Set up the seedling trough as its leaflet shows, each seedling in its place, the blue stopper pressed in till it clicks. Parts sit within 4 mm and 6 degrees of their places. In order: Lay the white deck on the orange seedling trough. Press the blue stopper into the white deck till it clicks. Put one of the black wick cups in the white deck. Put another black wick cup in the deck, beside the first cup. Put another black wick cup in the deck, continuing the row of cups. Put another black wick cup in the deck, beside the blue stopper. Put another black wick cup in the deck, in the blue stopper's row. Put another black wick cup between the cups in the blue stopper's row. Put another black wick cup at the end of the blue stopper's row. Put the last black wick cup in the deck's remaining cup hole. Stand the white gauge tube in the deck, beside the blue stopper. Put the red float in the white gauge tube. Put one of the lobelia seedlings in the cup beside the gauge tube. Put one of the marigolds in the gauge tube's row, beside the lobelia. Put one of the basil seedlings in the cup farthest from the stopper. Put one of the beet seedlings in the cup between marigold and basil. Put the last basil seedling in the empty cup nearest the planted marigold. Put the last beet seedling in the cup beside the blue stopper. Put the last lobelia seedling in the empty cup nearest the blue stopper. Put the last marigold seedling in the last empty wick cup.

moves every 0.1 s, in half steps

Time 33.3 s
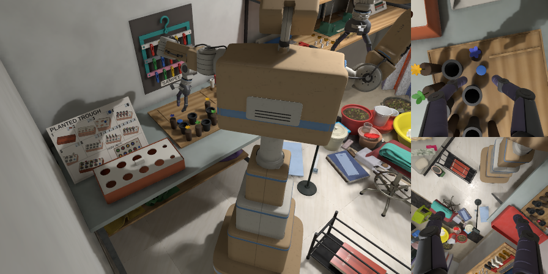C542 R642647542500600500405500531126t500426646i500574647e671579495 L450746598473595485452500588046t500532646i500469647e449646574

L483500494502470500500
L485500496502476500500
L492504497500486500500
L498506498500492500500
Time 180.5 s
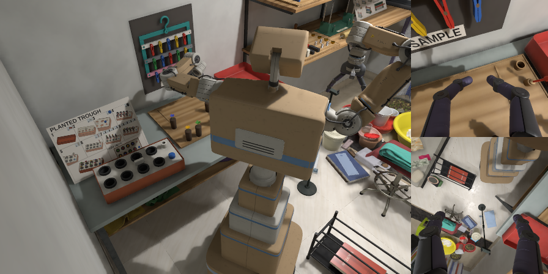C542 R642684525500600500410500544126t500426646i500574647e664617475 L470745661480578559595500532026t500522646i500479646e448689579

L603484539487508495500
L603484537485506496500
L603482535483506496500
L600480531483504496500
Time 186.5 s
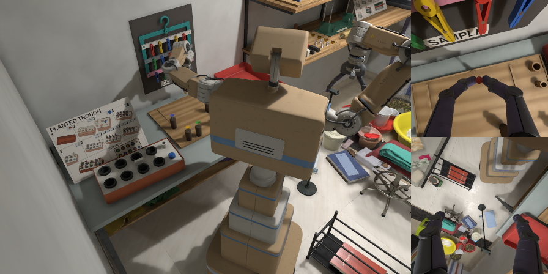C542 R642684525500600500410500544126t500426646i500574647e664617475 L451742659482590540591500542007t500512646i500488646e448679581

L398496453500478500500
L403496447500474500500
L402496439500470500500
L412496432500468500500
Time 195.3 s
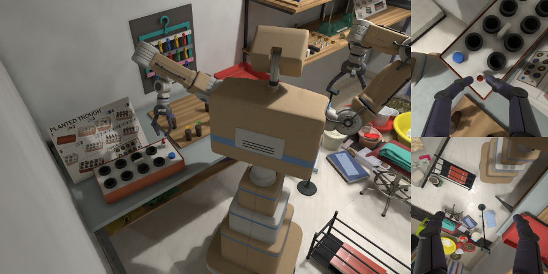C542 R642682525500600500410500544126t500426646i500574647e664615475 L432740536490590457403500524022t500520646i500481647e431634534

R500474498e500474500 Le489494513
R502468496e500470500 Le490492515
R502464496e500466500 Le490492517
R502462496e500462500 L502498496e490492517
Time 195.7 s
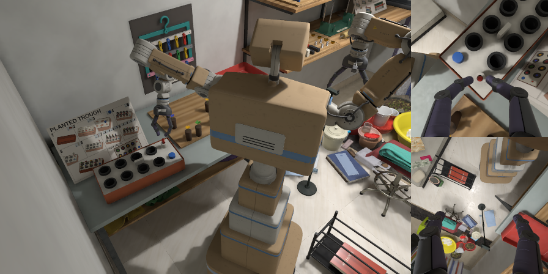C542 R642676525500600500410500544126t500426646i500574647e663608475 L432740536490590457403500524022t500520646i500481647e429633537

R502458498e500458502 Le490490519
R502456498e500458502 Le490490521
R500454498e498456502 Le492490521
R500456496e498458500 Le494492519
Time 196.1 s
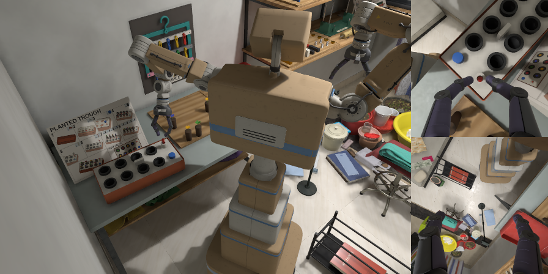C542 R642667525500600500410500544126t500426646i500574647e663599475 L432741536490590457403500524022t500520646i500481647e426631542

R502454496e498456500 Le494490519
R502454496e498456500 Le496490519
R502456496e498458502 Le496492519
R502458498e500458502 Le498490518
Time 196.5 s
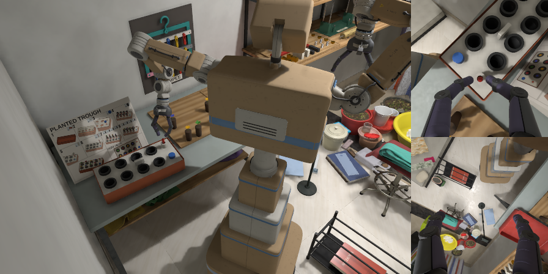C542 R642659525500600500410500544126t500426646i500574647e663590475 L432741535490590457403500524022t500520646i500481647e425629546

R502462498e502460502 Le498490518
R502466496e502464502 L502496498e500492514
R502468496e500470502 Le499492512
R500472496e498476502 Le501494510
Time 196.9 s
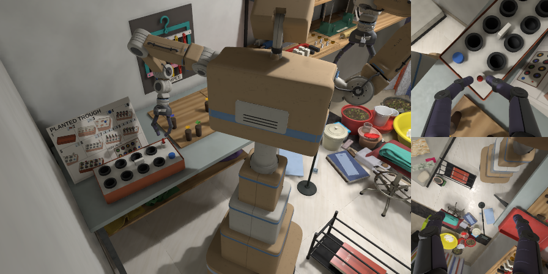C542 R642650525500600500410500544126t500426646i500574647e663583475 L432740536490590457403500524022t500520646i500481647e425627549

R500478496e498480500 Le501494506
R502482496e498484500
R502488496e498490502
Re498496502
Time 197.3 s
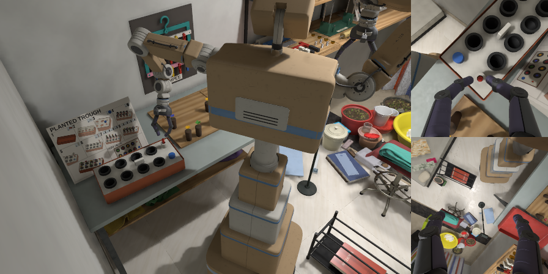C542 R642647525500600500410500544126t500426646i500574647e663579475 L432740536490590457403500524022t500520646i500481647e425627551

hold
hold
B500500501
B500500511
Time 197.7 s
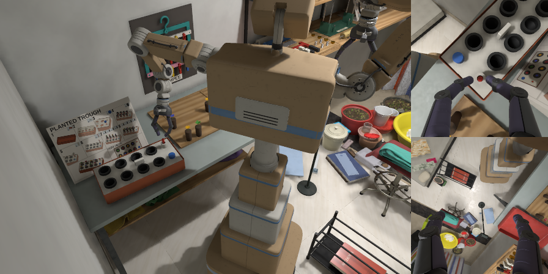C542 R642647525500600500410500544126t500426646i500574647e663579475 L432740536490590457403500524022t500520646i500481647e425627551

B501499527
B502499541
B503499546
L500496498 B502499538
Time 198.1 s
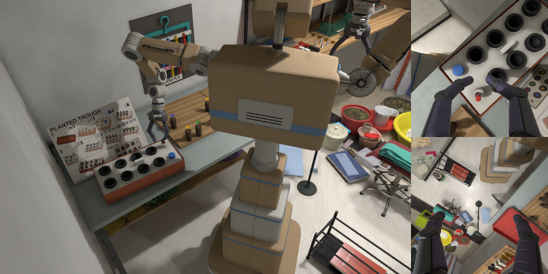C542 R638647535500600500406500534126t500426646i500574647e664579487 L428740523494590456401500514022t500520646i500481647e420627537

B501499520
hold
hold
hold
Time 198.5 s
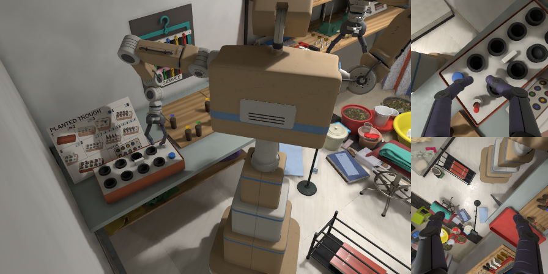C542 R636647538500600500405500531126t500426646i500574647e665579491 L427740519496590456401500510022t500520646i500481647e419627533

hold
L503498506502504500500
L504498514504508500500
L507500529506514499500
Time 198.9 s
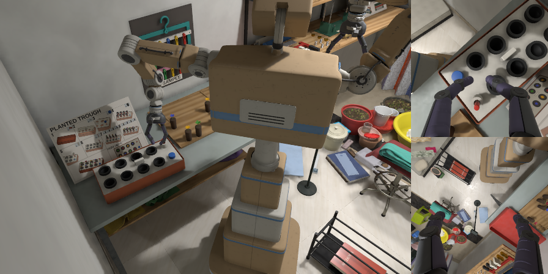C542 R636647538500600500405500531126t500426646i500574647e665579491 L427740520495590458401500513022t500520646i500481647e419627533

L511500543508522499500t500506500i500494500
L512500555510530497500t500513500i500486500
L513502565514534496500
L514504569514534496500t500508500
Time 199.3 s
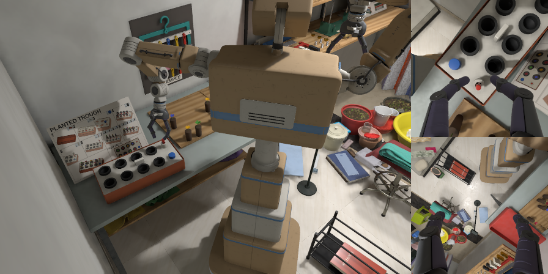C542 R636647538500600500405500531126t500426646i500574647e665579491 L430741533489593466406501533043t500530646i500471647e419630535

L514502567514532496500
L514502567513534494500
L514502567511534493500
L514502569511534493500
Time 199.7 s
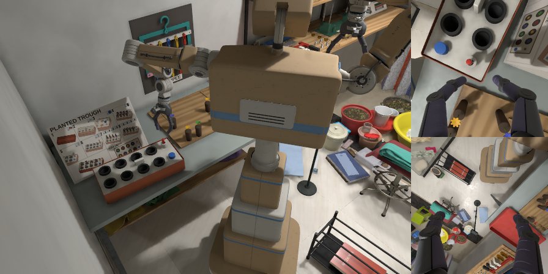C542 R636647538500600500405500531126t500426646i500574647e665579491 L432742548486596478417501555049t500533646i500467647e420633538

L514502567511534493500
L514502567511534493500
L512502567511534491500
L512502567511534491500
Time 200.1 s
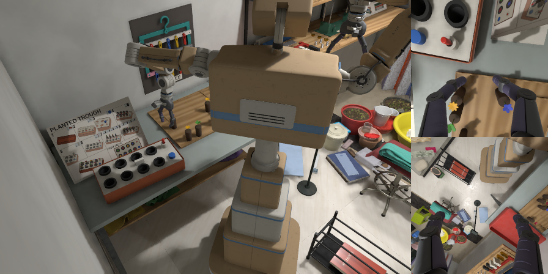C542 R636647538500600500405500531126t500426646i500574647e665579491 L435744563488599488433501574049t500533646i500467647e421637540

L512502569509534489500
L514502569509534489500
L512504569509534489500
L511504563507532489500
